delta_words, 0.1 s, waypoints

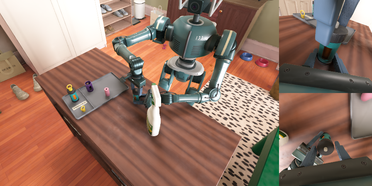R -20 706 648, -1 100 0, -67 -1 74, 56. L -20 785 648, -89 37 28, 31 1 95, 46. Base. Camera 800, 0 75 67, 100 0 0

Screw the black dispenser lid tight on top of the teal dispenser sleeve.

R right 0 tipaway 1 ccw 27 L right 1 down 6 tipright 1 close 9 B500500500
